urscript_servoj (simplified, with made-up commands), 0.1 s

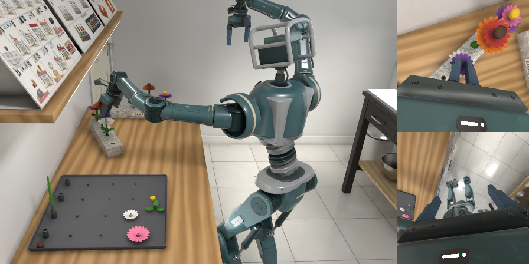R joints 160 15 -131 67 -26 108 -143, 395 -132 485, 0 0 -100, 0 -100 0, 110. L joints 93 49 -83 56 -106 75 29, 650 465 170, 41 16 -90, 36 -93 0, 13. Torso joints 387. Base. Camera -841 1236 899, 66 -61 -45, -66 -75 4
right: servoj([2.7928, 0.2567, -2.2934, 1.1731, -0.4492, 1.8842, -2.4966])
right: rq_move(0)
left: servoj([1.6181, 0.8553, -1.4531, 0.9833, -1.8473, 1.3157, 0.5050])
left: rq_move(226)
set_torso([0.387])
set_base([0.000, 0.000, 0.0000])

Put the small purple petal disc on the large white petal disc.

left: servoj([1.5928, 0.8651, -1.4536, 0.9991, -1.8484, 1.2919, 0.5171])
left: rq_move(254)
